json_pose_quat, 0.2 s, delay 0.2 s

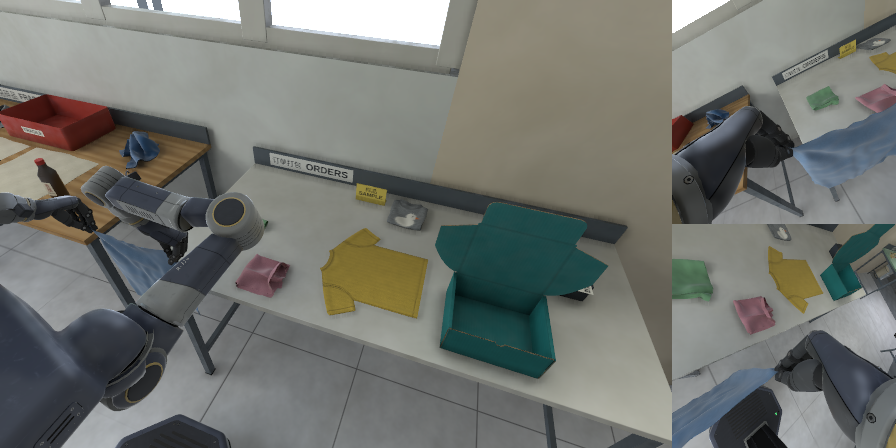R 391 -23 262, -11 18 -98, 52 -83 -21, 0, tips 15 43 125, 21 51 126, 4 47 126, -12 47 121, -28 49 110. L 389 251 261, 20 -27 -94, -98 0 -21, 0, tips 15 -42 125, 22 -52 126, 4 -50 125, -12 -47 122, -28 -49 109. Base. Camera -61 -606 923, 72 23 -66, 33 -94 4
{"right": {"position": [0.391, -0.023, 0.262], "rotation": [0.102, -0.956, -0.274, 0.029], "gripper": 0.000, "thumb": [0.015, 0.043, 0.125], "index": [0.021, 0.051, 0.126], "middle": [0.004, 0.047, 0.126], "ring": [-0.012, 0.047, 0.121], "little": [-0.028, 0.049, 0.110]}, "left": {"position": [0.389, 0.251, 0.261], "rotation": [0.022, 0.689, -0.705, 0.167], "gripper": 0.000, "thumb": [0.015, -0.042, 0.125], "index": [0.022, -0.052, 0.126], "middle": [0.004, -0.050, 0.125], "ring": [-0.012, -0.047, 0.122], "little": [-0.028, -0.049, 0.109]}, "base": [0.000, 0.000, 0.000]}

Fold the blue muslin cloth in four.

{"right": {"position": [0.387, -0.023, 0.263], "rotation": [0.101, -0.956, -0.274, 0.028], "thumb": [0.016, 0.052, 0.122], "index": [0.020, 0.044, 0.124], "middle": [0.005, 0.044, 0.124], "ring": [-0.013, 0.047, 0.122], "little": [-0.028, 0.050, 0.109]}, "left": {"position": [0.386, 0.251, 0.263], "gripper": 0.001, "thumb": [0.016, -0.054, 0.121], "index": [0.021, -0.043, 0.123], "middle": [0.004, -0.048, 0.125], "ring": [-0.013, -0.048, 0.122]}, "base": [0.021, 0.001, 0.000]}
